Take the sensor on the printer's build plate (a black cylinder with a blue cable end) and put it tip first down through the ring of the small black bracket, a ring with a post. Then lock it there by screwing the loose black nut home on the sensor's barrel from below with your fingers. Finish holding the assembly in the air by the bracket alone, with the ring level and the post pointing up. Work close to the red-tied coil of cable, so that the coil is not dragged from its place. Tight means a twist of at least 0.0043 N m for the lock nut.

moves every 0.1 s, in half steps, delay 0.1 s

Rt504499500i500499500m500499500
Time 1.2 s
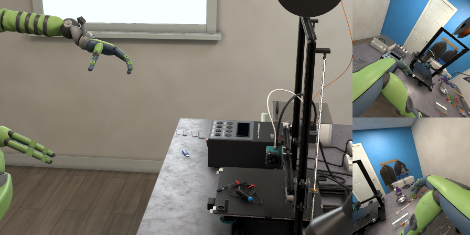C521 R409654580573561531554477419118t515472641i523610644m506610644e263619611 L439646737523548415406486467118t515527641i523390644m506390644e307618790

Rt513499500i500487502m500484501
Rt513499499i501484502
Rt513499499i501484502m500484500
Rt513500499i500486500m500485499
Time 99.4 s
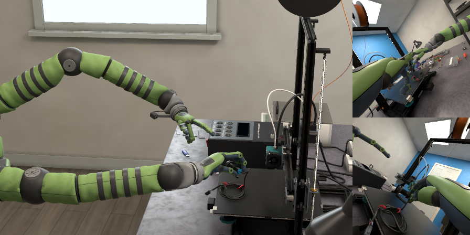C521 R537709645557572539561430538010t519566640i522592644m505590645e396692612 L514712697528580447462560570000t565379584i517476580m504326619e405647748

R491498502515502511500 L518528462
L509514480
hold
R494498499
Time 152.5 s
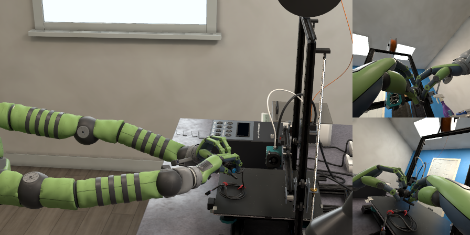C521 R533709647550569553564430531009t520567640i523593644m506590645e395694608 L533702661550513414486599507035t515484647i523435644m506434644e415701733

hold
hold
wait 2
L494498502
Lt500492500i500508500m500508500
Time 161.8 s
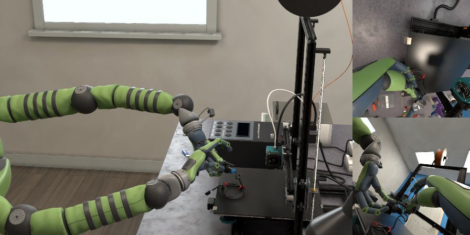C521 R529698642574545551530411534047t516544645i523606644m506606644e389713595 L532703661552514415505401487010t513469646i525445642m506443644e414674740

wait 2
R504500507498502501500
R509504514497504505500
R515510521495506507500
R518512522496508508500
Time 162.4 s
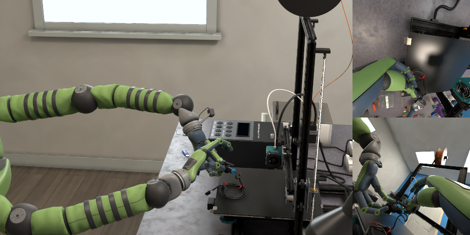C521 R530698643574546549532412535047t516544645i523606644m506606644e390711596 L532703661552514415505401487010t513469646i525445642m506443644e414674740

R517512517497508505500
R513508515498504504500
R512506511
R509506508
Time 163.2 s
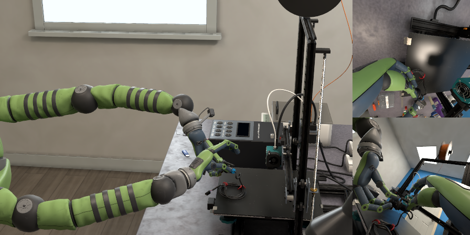C521 R534702646574550546536414535047t516544645i523606644m506606644e392709601 L532703661552514415505401487010t513469646i525445642m506443644e414674740

hold
R497496500
R496494498
hold
hold
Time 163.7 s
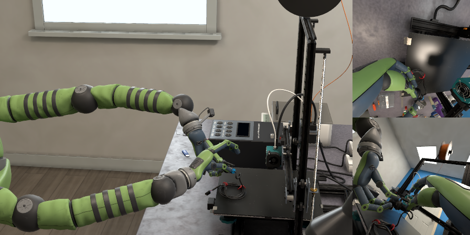C521 R534701646574550546536414535047t516544645i523606644m506606644e392709601 L532703661552514415505401487010t513469646i525445642m506443644e414674740

hold
Rt503515498i500493500m500491500
Ri501485502m500485500
Ri504485501m501488501
Rt501508498i503485501m501490502
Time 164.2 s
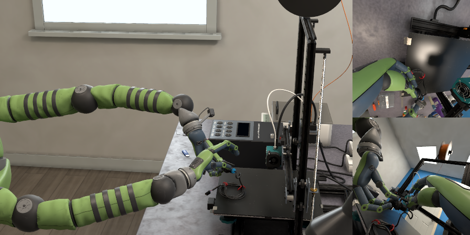C521 R534701646574550546537414535024t518555644i524595645m506594644e392709601 L532703661552514415505401487010t513469646i525445642m506443644e414674740

Rt502510497i501485499m500491501
Rt502511496i499487499m500490500
Ri499489499m499489500
Rt501509496i499490500m500490500
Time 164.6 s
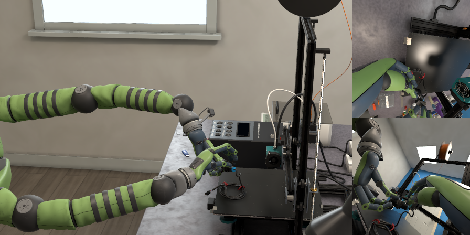C521 R534701646574550546537414535003t519561642i525577645m507580645e392709601 L532703661552513415505401488010t513469646i525445642m506443644e414674740

Rt501507497m500490500
Rt500505498i498491500m500490499
Rt500502499i498490499m499489499 Lt505482498
Rt499501500 Lt505482499
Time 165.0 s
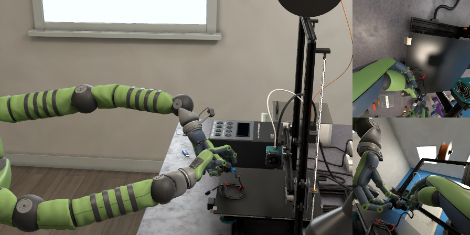C521 R534701646574550546536414535001t519556643i524571646m506571646e392709601 L532703661551513415505401488010t514469646i525445643m506443644e414674740

Rt500502500m500494499 Lt505482499
R496498501 Lt503483499
Lt502483499
Lt501483498
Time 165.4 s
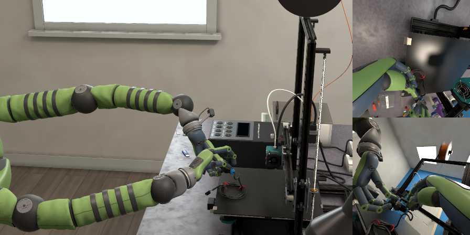C521 R534701646574550546536414535001t518553644i524569646m506569646e392709601 L532703661551514415505401487010t516469646i525445643m506443644e414674740

Lt500482498m500510495
Rt499495501i500508500m500510500
Rt499493501i500510500m500509500
Rt498492501i500510500m500509500
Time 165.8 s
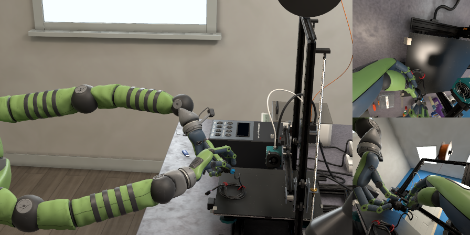C521 R534701646574550546536414535012t517549644i524575646m506576646e392709601 L532703661552514415505401487010t514469646i525445643m506442644e414674740

Rt499498500i500503499m500502499
Ri500498499m500499499
Rm500498499
Rt500500501i499498499
Rm500499499
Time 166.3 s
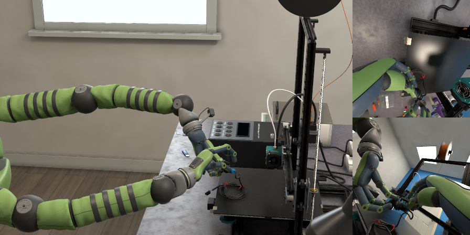C521 R534701646574550546536414535015t517547645i524576644m506577644e392709601 L532703661552514415505401487010t514469646i525445643m506442644e414674740

hold
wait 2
R497496503499504498500
R495496507497508497500
R495496507
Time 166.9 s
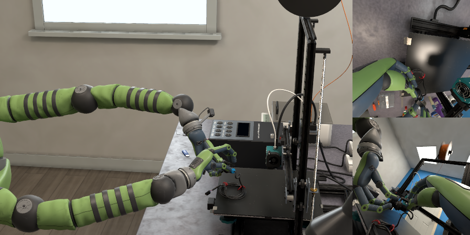C521 R534701647575549545537414535015t516546646i523576644m506576644e392709600 L532703661552514415505401487010t514469646i525445643m506442644e414674740

hold
hold
hold
Rt503513498i500491500m500491500
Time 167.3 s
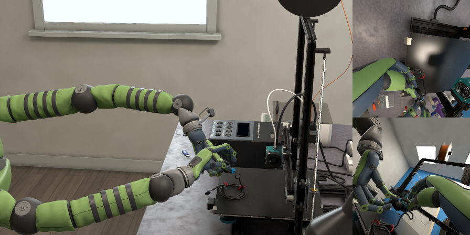C521 R534701647576549543537414534015t516546646i523576644m506576644e391710599 L532703661552514415505401487010t514469646i525445643m506442644e414674740

Ri502492501m500492501
Ri501492501m500492501
Rt501509497i501492501m500492501
Ri500491499m500491500
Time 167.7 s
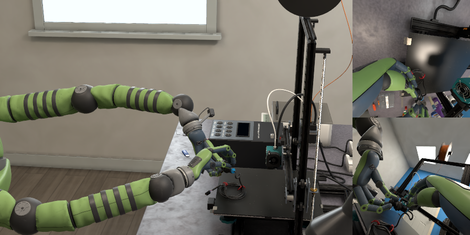C521 R534701647576549543537414534001t518553645i525568646m507568646e391710599 L532703661552514415506401487010t514469646i525445643m505442644e414674740

Rt500508497i500490499m500490499
Rt500510497
hold
hold
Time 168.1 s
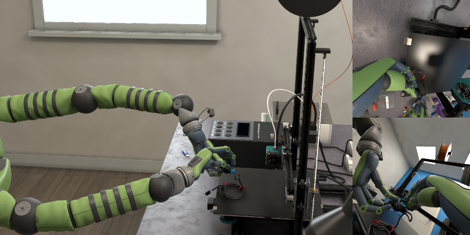C521 R534701647576549543536413534000t518550645i525566646m507565646e391710599 L532703661551514415506401487010t514469646i525445643m505442644e414674740

hold
Lt502510501i500493500m500491500
Lt504516500i498493499m500493498
Lt506517500i498493499m499493498
Lt501509500i497493499m499492499
Lt498499500i500492500m499490501
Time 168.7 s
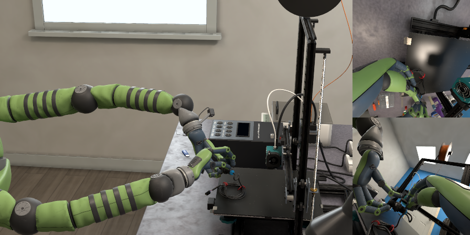C521 R534701647576549543537414534000t518550645i525565646m507565646e391710599 L532703661552514415505401487033t519483647i523437642m505434642e414674740

Lt496495500i503493501m500496502
Li502496502m501501502
Li500499502
Li499501501m501502500
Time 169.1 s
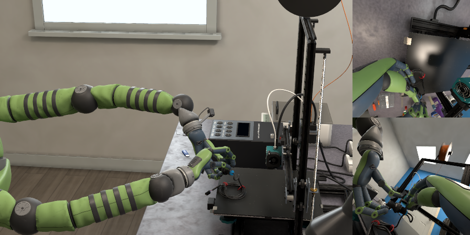C521 R534701647576549543537414535000t518550645i525565646m507565647e391710599 L532703661552514415505401487036t515480647i525429643m505429644e414674740

Li499501500
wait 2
L490500510
L483502520
L477502529502500493500
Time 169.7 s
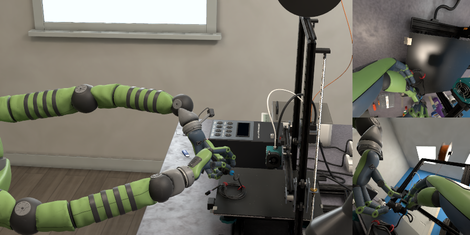C521 R534701647576549543537414535000t518550645i525565646m507565647e391710599 L531704662552514415505401487035t515479647i523430644m506430644e414673743

L473500530503500485500
L475500520505500478500
L480498511505500472500
L484498503506500469500
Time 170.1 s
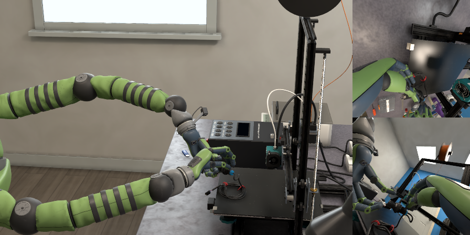C521 R534701647576549543537414535000t518550645i525565646m507565647e391710599 L528704666553509416493401485035t515479647i523430644m506430644e413666756

L486496499506500469500
L487496497506500469500
L489494499506500469500
L489496499506500469500
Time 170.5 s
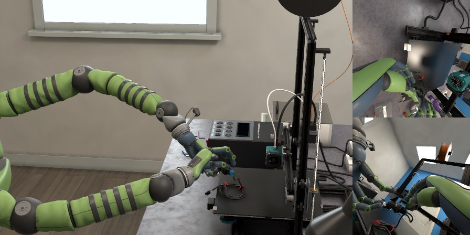C521 R534701647576549543537414535000t518550645i525565646m507565647e391710599 L526703666554502416475405481035t515479647i523430644m506430644e411660760

L489494499504500468500
L487496497507500468500
L488496495507500468500
L486498496506500469500
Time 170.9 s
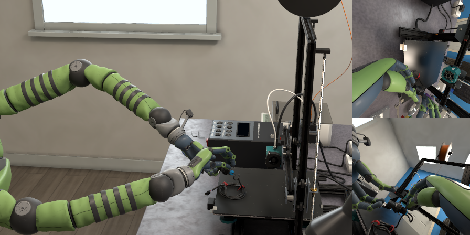C521 R534701647576549543537414535000t518550645i525565646m507565647e391710599 L525702665554496416461411479035t515479647i523430644m506430644e408653757

L487496497504500471500
L490494500504500476500
L494492502503498482500
L498494504501498489500
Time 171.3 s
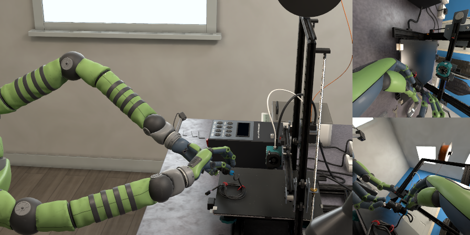C521 R534701647576549543537414535000t518550645i525565646m507565647e391710599 L523702665553490416447418477035t515479647i523430644m506430644e403644744

hold
L498498501
hold
hold
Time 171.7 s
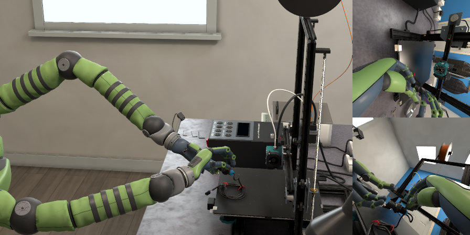C521 R534701647576549543537414535000t518550645i525565646m507565647e391710599 L523701665553489416446419476035t515479647i523430644m506430644e402643741

hold
hold
L497498500
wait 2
L497498500t499492500i499496501m500497500
hold
Lt500492500i499496500m500497500
Lt501492500i499496500m500497500
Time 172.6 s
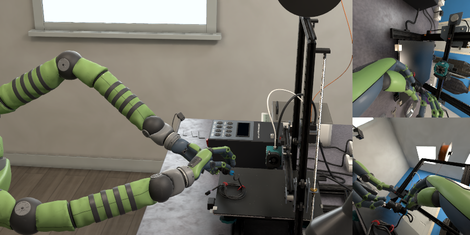C521 R534701647576549543537414535000t518550645i525565646m507565647e391710599 L523701665553489416446419476030t514472647i522426644m506427644e402643741

Lt501493500i500496500m500497500
Lt501493500i500496501m500497501
Lt501494500i500496501m500496501
Lt501495499i500496500m500497500
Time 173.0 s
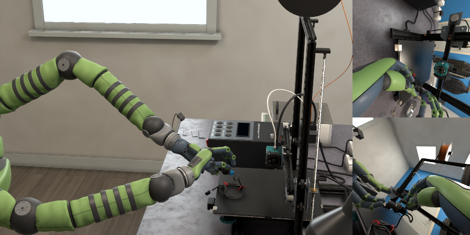C521 R534701647576549543537414535000t518550645i525565646m507565647e391710599 L523701665553489416446419476026t515463647i522421645m506423645e402643741

Lt501496500m500497500
Lt501496500i500497500m500497500
Lt501496500i500497500m500497500
Li501497500m500497500
Li501497500m500497500
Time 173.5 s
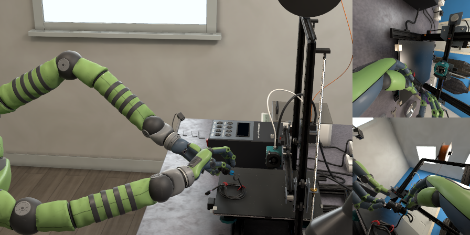C521 R534701647576549543537414535000t518550645i525565646m507565647e391710599 L523701665553489416446419476026t517456646i523414645m506416645e402643741

Lt500498500i500497500m500497500
L497498500502500499500t500498499
L499500498503500497500i500498499m500497499
L500500497505500493500t500498499i500498499
L502500496505500493500i500497500m500497500
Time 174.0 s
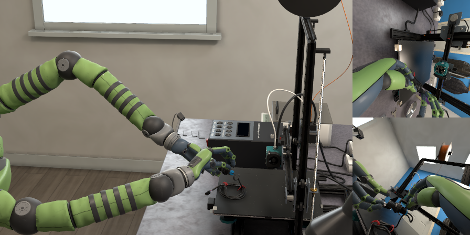C521 R534701647576549543537414535000t518550645i525565646m507565647e391710599 L523702664553490416444421475027t517454645i523411644m506413644e402643740

L501498494505498491500t500499500i501496500m500496500
L502498496506498492500
L501498494506498492500m500497499
L503498495505498493500m500498500
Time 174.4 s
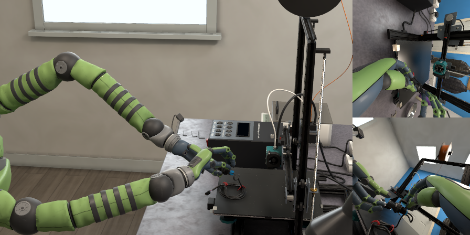C521 R534701647576549543537414535000t518550645i525565646m507565647e391710599 L524702664553490416442424472030t517453645i523408644m506409644e401642735

L504500492505500493500
L507498486
L509496482502500496500
L509494480
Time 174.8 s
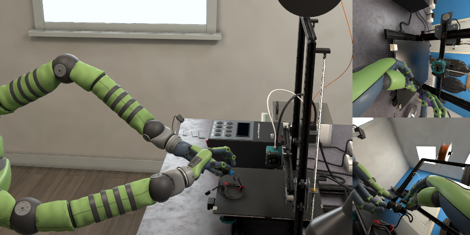C521 R534701647576549543537414535000t518550645i525565646m507565647e391710599 L526702661553490416439426471030t517453645i524408644m506408644e401644732

L507494484
hold
L502498496
hold
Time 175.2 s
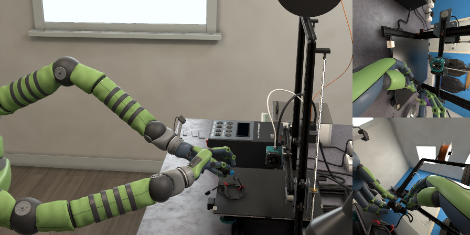C521 R534701647576549543537414535000t518550645i525565646m507565647e391710599 L527702659553490416439427470030t517453645i524408644m506408644e402645730

hold
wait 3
L499496498
L501494494498500501500
L502494490
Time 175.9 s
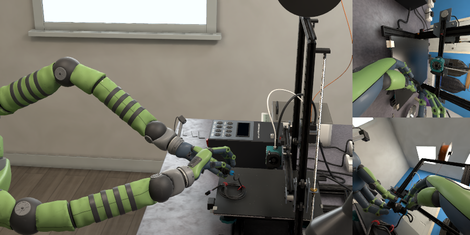C521 R534701647576549543537414535000t518550645i525565646m507565647e391710599 L527701659553490416439426471030t517453645i524408644m506408644e402646730

L502494490
L501494492
hold
hold
